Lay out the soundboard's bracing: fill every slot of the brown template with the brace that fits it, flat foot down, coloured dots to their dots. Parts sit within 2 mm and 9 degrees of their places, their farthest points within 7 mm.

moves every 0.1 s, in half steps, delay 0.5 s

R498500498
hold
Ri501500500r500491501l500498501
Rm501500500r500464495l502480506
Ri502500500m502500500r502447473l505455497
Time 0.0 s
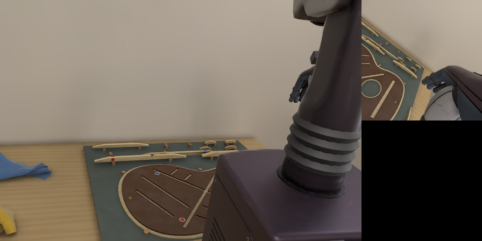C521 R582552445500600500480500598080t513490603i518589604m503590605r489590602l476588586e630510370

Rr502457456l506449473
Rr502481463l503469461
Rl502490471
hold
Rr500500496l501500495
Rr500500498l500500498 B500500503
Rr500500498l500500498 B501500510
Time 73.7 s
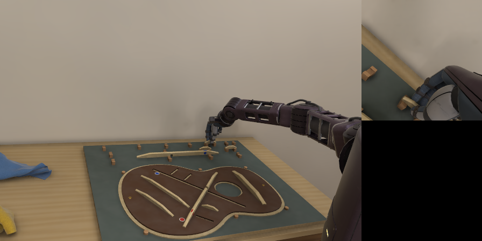C521 R546628550498600505466495594004t513531605i520548605m506548605r492534555l482533550e602571479

R483476466500490500500m500499500
R469474445500482500500
R457480422500474500500t500503499
R447488406500470500500t500502499i500499499r500500501l500500501
R444496396500466500500
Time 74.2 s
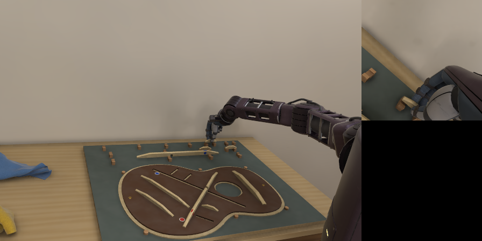C521 R546626550498600505466495594003t512532605i520548605m506547605r492534553l482533548e603570479

R442498396500466500500
R442500396498466500500t501504499i500499500m499498499e500494500
R442500396498466500500
R444500398498466500500r500500499l501500499
R444500398500466500500
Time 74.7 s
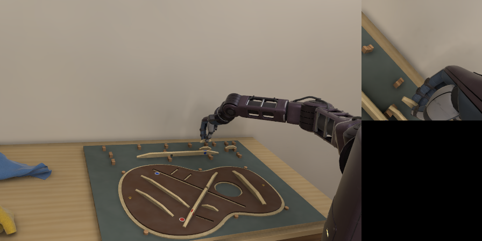C521 R538621535498600505451494587003t512532605i520548605m506548606r492534553l482533547e609568479

R445506402500466502500
R447512406498468502500
R459520426498476500500
R473524449500484500500
R487522473500492500500
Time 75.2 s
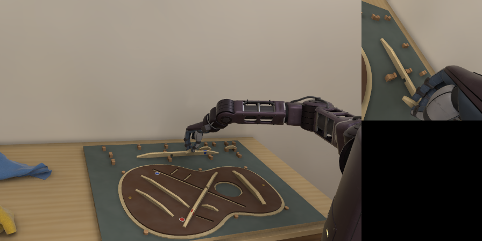C521 R523621510496600504428495569003t513532604i520548605m505547605r492534553l482533548e608568479

R495518487500496500500
hold
hold
R500498498
hold
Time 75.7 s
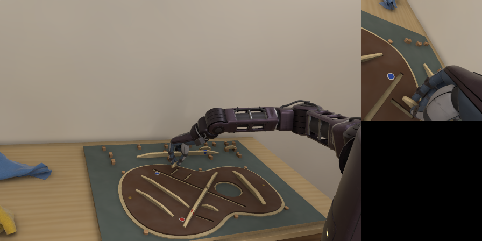C521 R512625490495600503414494550003t513532604i520548605m505547605r492534553l483533547e601572478

hold
hold
Rt499503499i499498499
hold
R502498498
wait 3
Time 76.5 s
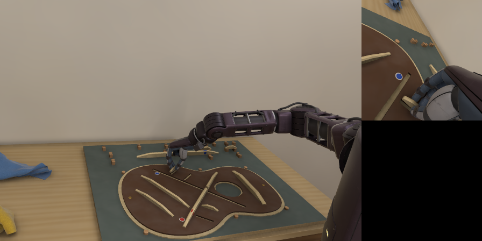C521 R511627489495600503413494549003t513532604i520548605m505547605r492534553l483533547e601573478

R500502496502500500500
R501504494504498498500
R501506494
hold
R502504498
R502504498
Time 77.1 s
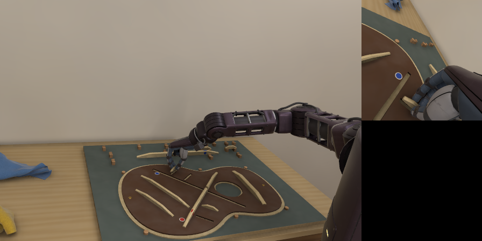C521 R512627489495600503413494549003t512532604i520548605m505547605r492534553l483533547e601573478

hold
R500502498
hold
hold
hold
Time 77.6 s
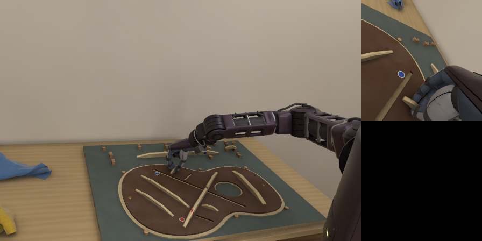C521 R512629488496600504412494548003t512532604i520548605m505547605r492534553l483533547e601573478

hold
Rt500502499i500499500m500499499
R500500498498500498500t500499500i500499500m500499500
R500498498t500498500i500502500m500502500
R500496498t500495500i500504500m500504500
R500488500500504500500t500488500i501512500m500511500r500500501l500500501
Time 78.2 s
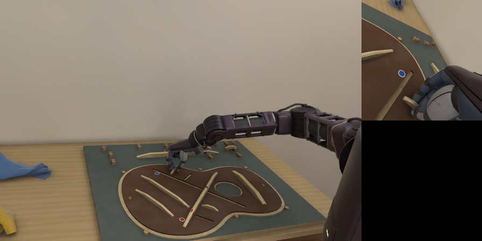C521 R512629489496600504412494548003t512532604i520548605m505547605r492534553l483533547e601573478

R501480506500506500500t501487500i500512500m500513500r500500502
R502474518500514500500m500509500l500500501
R505474533500522500500r500500502l500500502
R506478545500530500500
R507482553500534502500
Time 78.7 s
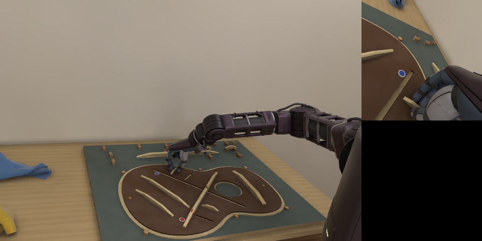C521 R512629489497600504412496548009t512528604i520551605m505550605r492534553l483533547e600573478

R509488557502538502500e490490501
R508492559502540502500e484492500
R508498559502540500500e480500498
R509500557500538500500
R509504557500538500500
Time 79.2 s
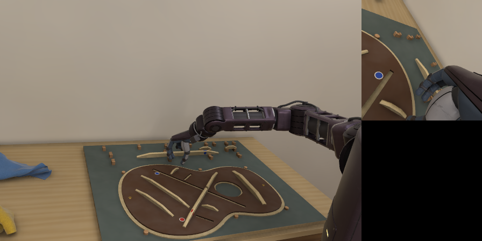C521 R513624496497600503422496562032t513517604i520561605m505561605r492534555l482533550e600572478

R509506553502536502500
R506508541502528502500
R505508529502520500500
R502508518502514500500
R501508510500508500500
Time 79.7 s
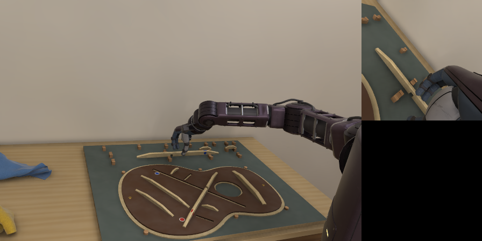C521 R515623512498600504447495585032t513517604i520561605m505561605r492534555l482533550e596571478

hold
hold
hold
R500512498t500505500i500496500m500495500
R500522498
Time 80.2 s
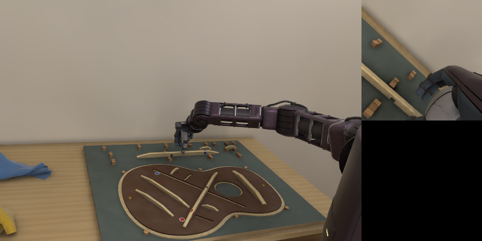C521 R516625521498600505465494594032t513517604i520561605m505561605r492534555l482533550e591573477

R500522498t500505500i500496500m500495500
R500514498t500504500i500496500m500495500
Rt500504500i500496500m500495500
Rt500504500i500496500m500495500
Rt500504500i500496500m500495500
Rt500504500i500496500m500495500
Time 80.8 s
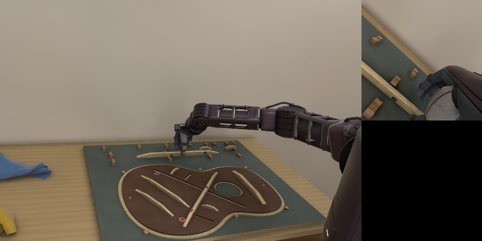C521 R516628521498600505466495594025t513520604i520559605m505558605r492534555l482533550e590574477

Rt500504500i500496500m500495500
Rt500504500i500496500m500495500
Rt500504500i500496500m500494500
Rt500499500i500496500m500500499
R503494494500506500500i500495500
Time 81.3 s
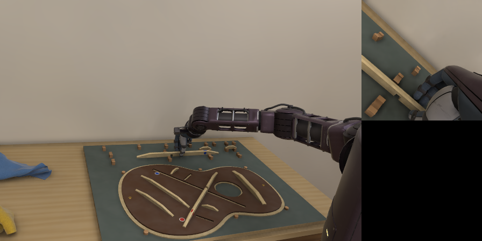C521 R516630521498600505466495594013t513526604i520553605m505551605r492534555l482533550e589575476

R503488492500512500500i500495500
R503482488500516500500t501512497i499497499m500494498
R505480486500514500500t503531486i497490494m499485493r500500498l500500498
R506472480t507543473i495482489m498479487
R508466479t507543469i495478486m498477484r500500497l501500498
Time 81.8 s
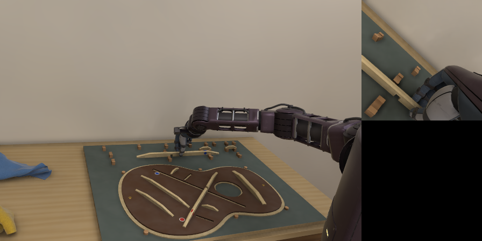C521 R516630521498600505466495594006t513528605i520547605m505546607r492534555l482533550e589575476

R506470480500498500500t507542470i495478487l501500498
R505478486500494500500r500500498
R503482486500484500500t507541471r500500498l500500498
R506484480500476500500r500500498l500500498
R506486475500466500500
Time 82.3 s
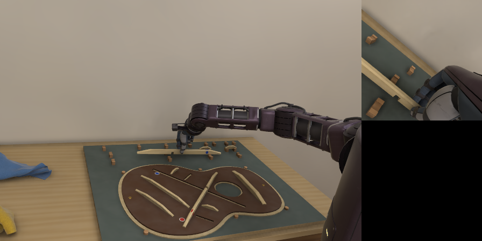C521 R517626519499600505475495597002t513531604i519545605m506546605r492534554l482533549e589574477

R507488471500460500500m498477484r500500498l500500498
R507488469500458500500
R509492469500458500500
R509494469500458500500r499501499l500501499
R507496469500458500500
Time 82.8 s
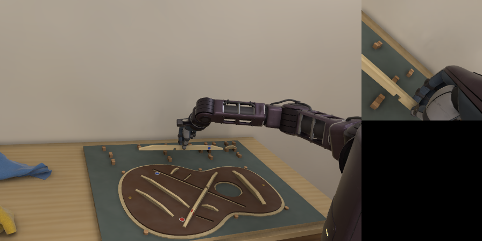C521 R518620515498600505466495594001t513531604i520545605m505545605r492534551l482533546e594572478

R507498469500460500500
R507498469500458500500
R507498469500458500500m498476483r500501499l500501499
R507500469500460500500
R507500469500458500500
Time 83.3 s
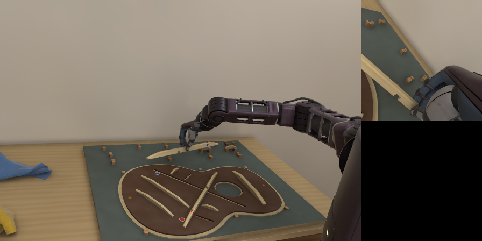C521 R520618508496600504436494576001t513531604i520545605m505545605r492534549l482533544e604569479

R507500469498458500500e518486500
R507498471500458500500
R507498471500460500500
R507498469500460500500
R507498469500458500500
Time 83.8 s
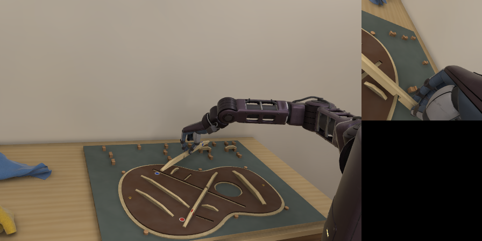C521 R521618500495600503413494549001t513531604i520545605m505545605r491535548l482535543e610568479

R507500469500458500500
R507500471500458498500
R507500469500458498500
R505498468500458500500
R505498468500458500500
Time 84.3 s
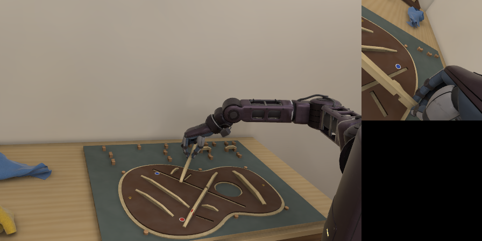C521 R523618493494600501401494515001t513531604i520545605m505545605r492535547l482535542e613566479

R507498469500458500500
R507500469500458500500
R507500471500458500500
R505500470500458500500
R505502468500458500500
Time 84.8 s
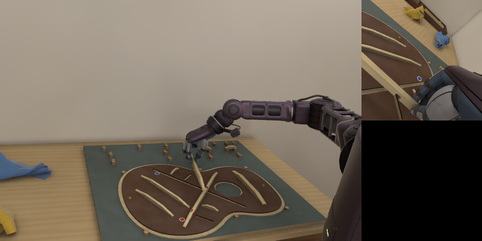C521 R525618486495600499402495483001t513531604i520545605m505545605r492535547l482535542e613566479

R507504469500458500500
R507506469500458500500
R507506471500460498500
R505510470500462498500
R504510476500468500500
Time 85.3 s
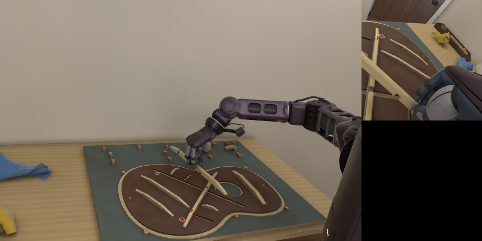C521 R526618479495600497416494446001t513531604i520545605m505545605r492535547l482535542e610568479

R504512480500476500500e484498500
R503510486500486500500e488498501
R501508492500492500500
R502506496
hold
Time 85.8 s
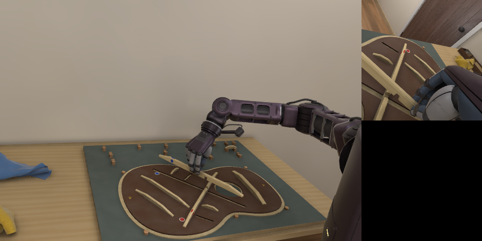C521 R528620471497600496440495420001t513531604i520545605m505545605r492535547l482535542e605571479

R500500498502500500500
Rt506541472m498476482r500501499
hold
R500500498498500500500
R498502498496498498500
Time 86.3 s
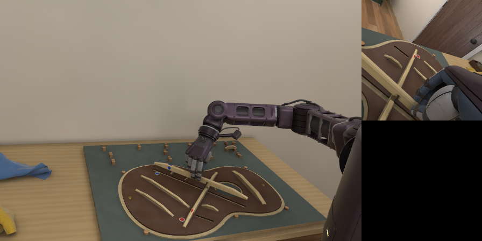C521 R529623469497600495451494413001t513531604i520545605m505545605r492535547l482535542e602571479

R498506498494498497500
R496506500492498497500
R498506500494498497500
R498506500
R500506498498500498500
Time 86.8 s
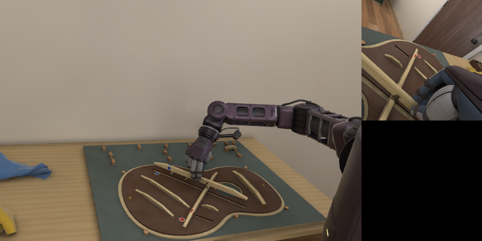C521 R529623469497600495451495413001t513531604i520545605m505545605r492536547l482535542e602571479

R500504496
R500504496500500498500
hold
R500500498
hold
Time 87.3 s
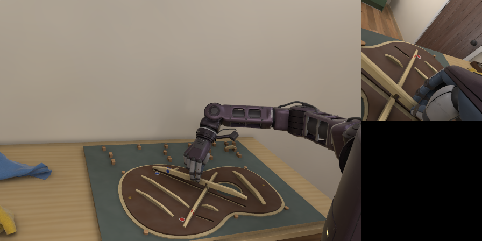C521 R528625469499600491453491412001t513531604i520545605m505545605r492536547l482535542e600573478

hold
R500498498498500500500
R500500498
R502504498
R502506498502500502500
R502506498504500504500
R502508496503500506500
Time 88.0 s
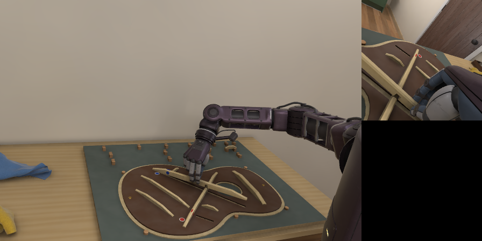C521 R528625469501600490452492412001t513531604i520545605m505545605r492536547l482535542e599573478

hold
hold
hold
R502508498498500502500
R502510500497500506500
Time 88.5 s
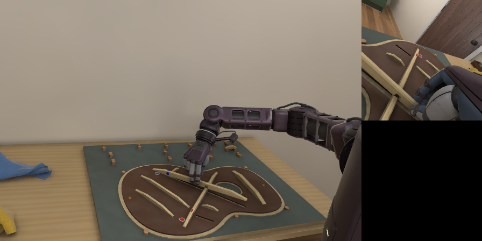C521 R528626469499600490453491412001t513531604i520545605m505545605r492536547l482535542e599573478

R502510500497500506500t505540473i495479488m498475481
R502512498499500506500
R502512498502500504500
R502512498504500504500
R500512498
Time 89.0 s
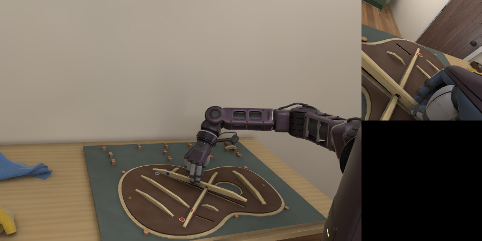C521 R528627469497600491453490412001t513531604i520545605m505545605r492536547l482535542e600574478

R500514498502500504500
R502514498504500504500
R502514498504500504500
R500506498
R500502500500500498500
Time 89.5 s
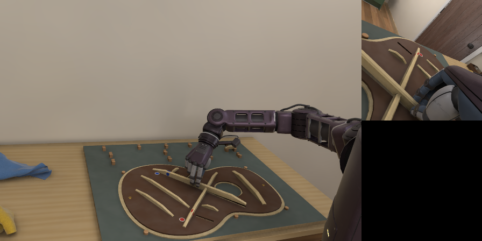C521 R528628469492599490453488412001t513531604i520545605m505545605r492536547l482535542e602574478

R500500500
hold
hold
Rt502523490i497489495m499486492
R500500498502500498500t501500500i500499500m500499500
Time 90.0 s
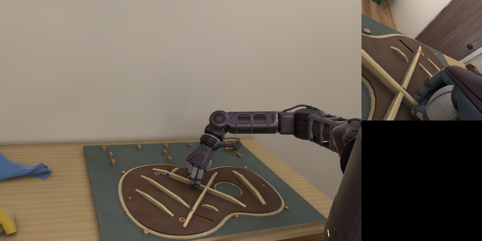C521 R529629469489599492454488412001t513531604i520545605m505545605r492536547l482535542e604574478

Rt500498500i501502500m500502500
R500496498t500496500i501504500m500504500
R500490500502502500500t500491499i501510499m500511499r500500501l500500501
R500480504502506500500t500486499i500515499m500515499r500498505l500499502
R503474510500514500500t500491500i500511500m500511500r500499504l501498505
R504470518500524500500t500496501i500505501r500498504l500499503
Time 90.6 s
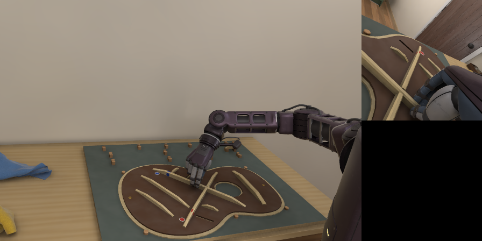C521 R529629469490599493453489412004t513529604i519546605m505546606r492536547l482535542e603574478

R505472529500532500500t500501501r500499504
R507476535500538498500r500499504l500500501
R508484537500540498500r500501503
R508488537500540498500r500500501l500500501
R506492537500540500500r500500501l500500501
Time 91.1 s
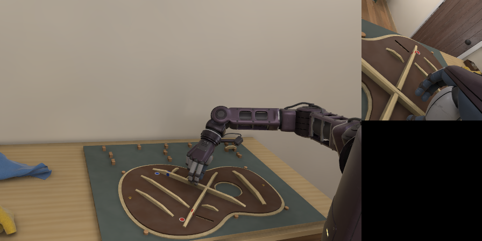C521 R529625471490599494448490415031t513517604i520561605m505561605r492535551l482533546e605573478

R506496539500540500500l500500501
R506498539500540500500l500500501
R506498537500542498500l501499502
R506498537500540498500
R506498537500540498500
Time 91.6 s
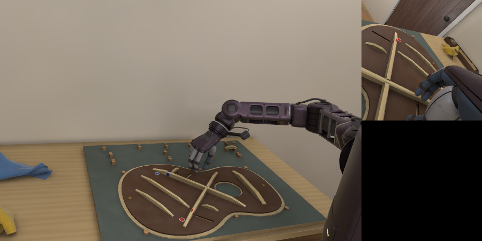C521 R531621480490599497423491437030t513518605i520560606m505561605r492534555l482533547e612569479

R506500537500540500500
R506500537500540500500
R506498537500540500500
R506498537500540498500
R506498537500540498500
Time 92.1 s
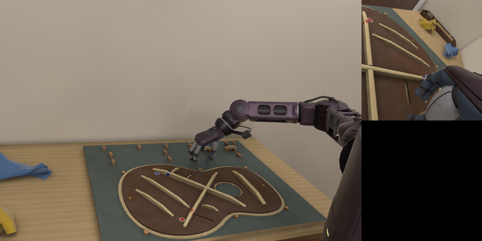C521 R532620490491600500406491467030t513518605i520560606m505561605r492534556l482532550e618566478

R506500537500540500500
R506498539500540500500
R506500539498540500500
R506498537498542500500
R506500537500542500500
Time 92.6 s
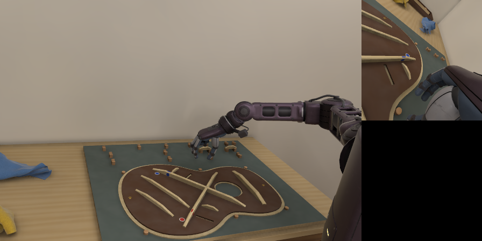C521 R534620500492600503400492502030t513518605i520560606m505561605r492534556l482532550e621564478

R506498537500540498500
R506498537500540498500
R506498537500540500500
R506500539500540500500
R506500539498540500500e482498504
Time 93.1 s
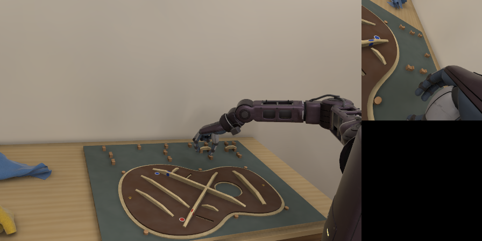C521 R536620510494600504407493536030t513518605i520560606m505561605r492534556l482532550e621564478

R504500537498542500500e478500504
R506500537500542500500
R506504537500540500500
R506506537500540500500
R507508535500536500500
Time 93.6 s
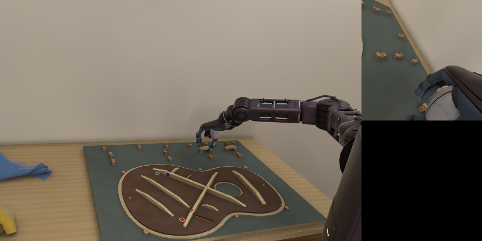C521 R538620521496600505425494566030t513518605i520560606m505561605r492534556l482532550e619565478

R505508527500530500500
R504506518500522500500
R501506510500514500500
R501506506500508500500
hold
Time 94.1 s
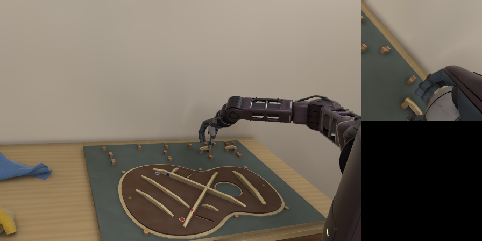C521 R539622530498600505452495588030t513518605i520560606m505561605r492534556l482532550e613566479

R500502500
hold
hold
R500498496
R500504496t500505500i500494500m500495500
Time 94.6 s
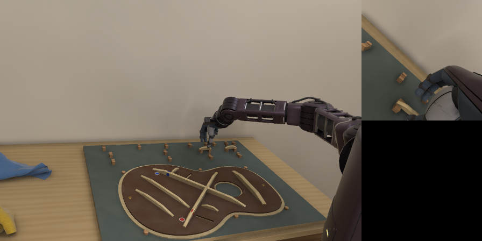C521 R540624535498600504466495594030t513518605i520560606m505561605r492534556l482532550e608568479

R501516494
R499520494t500505500i500494500m500495500
R499518494t499505500i500494500m500495500
Rt499504500i500494500m500495500
R500502498t500505500i500494500m500495500
Rt500505500m500495500
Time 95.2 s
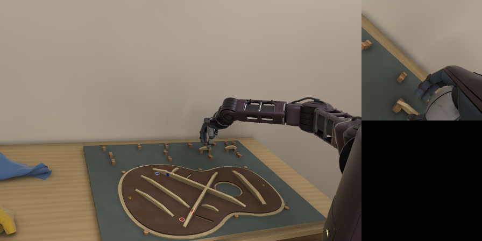C521 R540625535498600504466495594025t513520605i520558606m505559605r492534556l482532550e608569479

Rt500505500m500495500
Rt500504499i499497499m500498499r500500499l500501500
Rt500501500i500499500m500499500
Rt500504499i499497499m500498499
Rr500501498l500500499
